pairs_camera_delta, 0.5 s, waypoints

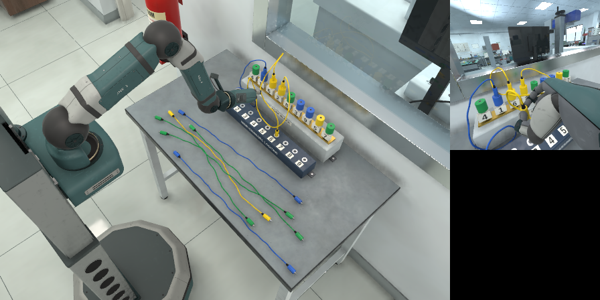R 89 -223 1548, 16 -25 95, 99 5 -16, 3, tips 18 34 106, 19 59 108, 6 45 63. Base. Camera 2125, -1 -57 -82

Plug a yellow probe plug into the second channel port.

position x=-25 y=+8 z=+80 rotation rx=+7.2 ry=-3.2 rz=+2.2 grip=-3 thumb thumb_x=+0 thumb_y=+3 thumb_z=-1 index index_x=+1 index_y=-4 index_z=-2 middle middle_x=+0 middle_y=+0 middle_z=+0 | base forward=+0 left=+0 turn_left=+0.0
